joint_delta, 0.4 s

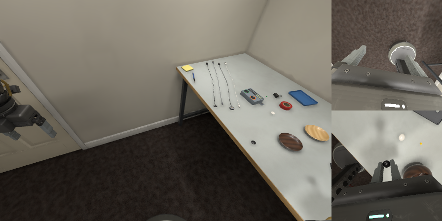R joints 12 121 -68 120 -31 5 100, 173 -632 106, 0 0 -100, 0 -100 0, 20. L joints -37 130 27 120 -59 19 147, 432 421 224, 0 0 -100, 0 -100 0, 110. Torso joints 734. Camera 130 -6 630, 68 -5 -73, -8 -100 0

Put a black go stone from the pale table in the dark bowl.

R547525314405605576373480
